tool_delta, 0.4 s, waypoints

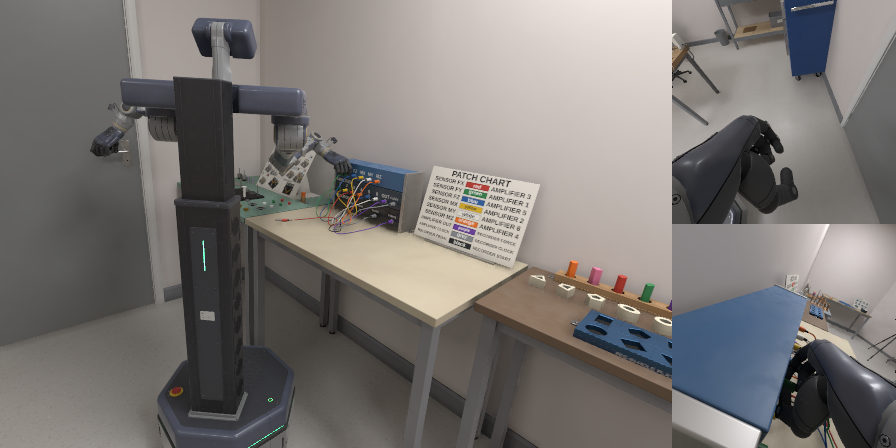R 69 304 1715, 41 91 3, 65 -26 -72, 3, tips 14 35 105, 18 60 108, 6 45 63, -10 43 55, -22 42 51. L -979 249 1553, -26 90 35, 53 -17 83, 11, tips 17 -28 107, 17 -66 107, 6 -43 74, -10 -41 66, -22 -39 59. Base. Camera 496, 2 30 95, 100 -6 0

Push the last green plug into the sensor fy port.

R482510455500500500509t502493501i499506499m500498507r500498505l500498505 L500499499500500501500t500500500i500500500m500500501r500500499l500501500 B500500500
